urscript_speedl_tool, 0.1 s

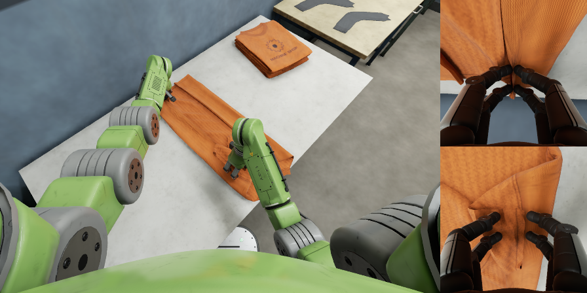R 69 742 283, -4 100 -4, -70 -5 -71, 39, tips 19 -27 146, 18 28 147, -18 28 147, -18 -28 146. L -278 742 639, -26 92 30, -72 3 -70, 0, tips 19 7 147, 18 -9 147, -18 -8 148, -18 7 148. Base. Head 0 63. Camera 774, 0 89 45, 100 0 0

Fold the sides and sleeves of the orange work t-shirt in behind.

speedl(in_tool([0.002, 0.002, 0.024, 0.00, 0.00, 0.00]), a=5) # right
rq_move(177) # right
set_thumb([0.000, 0.000, 0.000]) # right
set_index([0.000, 0.000, 0.000]) # right
set_middle([0.000, 0.000, 0.000]) # right
set_ring([0.000, 0.000, 0.000]) # right
speedl(in_tool([0.000, 0.000, 0.000, 0.00, 0.00, 0.00]), a=5) # left
rq_move(255) # left
set_thumb([0.000, 0.000, 0.000]) # left
set_index([0.000, 0.000, 0.000]) # left
set_middle([0.000, 0.000, 0.000]) # left
set_ring([0.000, 0.000, 0.000]) # left
set_base([0.000, 0.000, 0.00])
set_head([0.00, 0.00])
